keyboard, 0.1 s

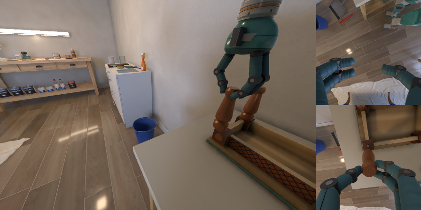R 192 96 261, 1 100 0, 41 -1 -91, 21, tips 0 -20 145, 12 20 146, -12 17 146. L -302 -37 162, 0 100 0, 4 0 -100, 48, tips 0 33 130, 12 -32 131, -12 -32 130. Base. Head 0 28. Camera 1067, 0 47 88, 100 0 0

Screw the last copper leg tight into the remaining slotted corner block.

R> f1 x15
